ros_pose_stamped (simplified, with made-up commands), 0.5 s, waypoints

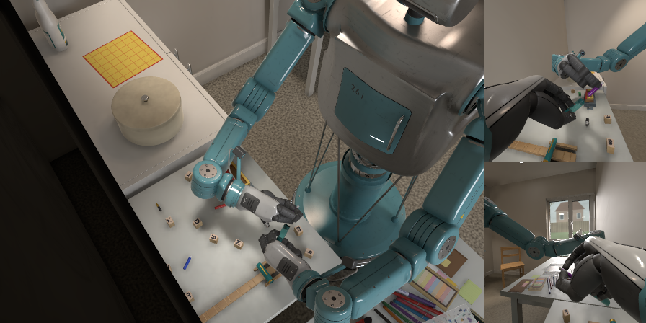R 465 61 161, -66 53 -53, 27 83 49, 0, tips 18 37 106, 19 54 108, 6 44 63. L 531 71 122, -48 -50 -73, -41 86 -32, 8, tips 16 -36 124, 25 -59 125, 7 -59 125. Base. Camera 833 294 1020, -36 -41 -84, -73 68 -2
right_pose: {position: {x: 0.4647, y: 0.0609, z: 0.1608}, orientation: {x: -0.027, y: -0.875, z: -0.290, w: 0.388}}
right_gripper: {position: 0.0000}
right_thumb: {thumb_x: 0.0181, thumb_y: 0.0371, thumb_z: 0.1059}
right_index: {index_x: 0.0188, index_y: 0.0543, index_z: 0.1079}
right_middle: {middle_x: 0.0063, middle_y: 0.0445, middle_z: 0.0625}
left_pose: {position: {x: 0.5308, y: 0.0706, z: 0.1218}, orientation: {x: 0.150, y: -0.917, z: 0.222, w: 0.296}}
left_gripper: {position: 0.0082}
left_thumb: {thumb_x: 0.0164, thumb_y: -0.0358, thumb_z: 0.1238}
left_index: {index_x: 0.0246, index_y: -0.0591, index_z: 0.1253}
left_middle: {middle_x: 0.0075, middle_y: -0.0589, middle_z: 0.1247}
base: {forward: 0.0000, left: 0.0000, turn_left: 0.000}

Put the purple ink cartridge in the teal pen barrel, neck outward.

right_pose: {position: {x: 0.4789, y: 0.0628, z: 0.1494}, orientation: {x: -0.028, y: -0.876, z: -0.289, w: 0.386}}
right_thumb: {thumb_x: 0.0185, thumb_y: 0.0401, thumb_z: 0.1044}
right_index: {index_x: 0.0193, index_y: 0.0502, index_z: 0.1056}
right_middle: {middle_x: 0.0063, middle_y: 0.0440, middle_z: 0.0632}
left_pose: {position: {x: 0.5309, y: 0.0707, z: 0.1217}, orientation: {x: 0.150, y: -0.917, z: 0.222, w: 0.296}}
left_gripper: {position: 0.0000}
left_thumb: {thumb_x: 0.0205, thumb_y: -0.0638, thumb_z: 0.1108}
left_index: {index_x: 0.0212, index_y: -0.0441, index_z: 0.1194}
left_middle: {middle_x: 0.0057, middle_y: -0.0452, middle_z: 0.1177}
